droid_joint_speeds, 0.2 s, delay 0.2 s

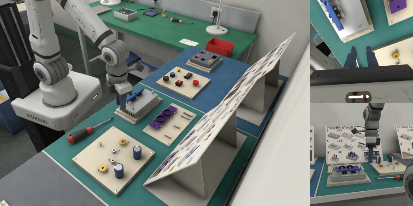R joints 7 4 127 1 49 -66, 426 -44 96, 0 2 -100, 85 -53 -1, 23. Torso joints 418. Camera 790 -610 671, -28 71 -65, 92 39 3

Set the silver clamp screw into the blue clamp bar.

[0.61, 0.20, -0.23, 0.00, 0.03, 0.10, 0.79, 0.000]
